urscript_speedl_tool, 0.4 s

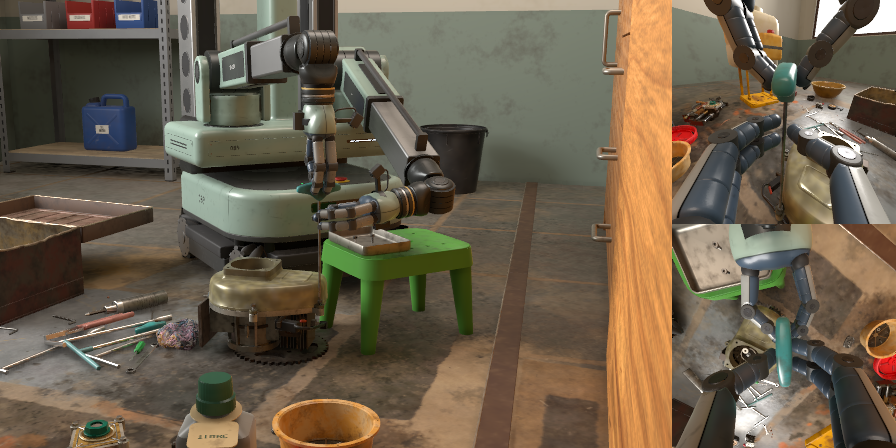R -32 245 1486, 0 100 0, 33 0 -95, 10, tips 0 -14 145, 12 14 146, -12 13 146. L -23 309 1489, -92 11 -39, -39 0 92, 6, tips 0 12 145, 12 -11 147, -12 -11 146. Camera 585, 0 21 98, 100 0 0

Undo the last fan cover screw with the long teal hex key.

speedl(in_tool([0.001, 0.004, -0.001, 0.00, 0.00, -2.04]), a=5) # right
rq_move(255) # right
set_thumb([0.000, 0.000, 0.000]) # right
set_index([0.000, 0.000, 0.000]) # right
set_middle([0.000, 0.000, 0.000]) # right
speedl(in_tool([0.000, 0.000, 0.000, 0.00, 0.00, 0.00]), a=5) # left
rq_move(242) # left
set_thumb([0.000, 0.000, 0.000]) # left
set_index([0.000, 0.000, 0.000]) # left
set_middle([0.000, 0.000, 0.000]) # left
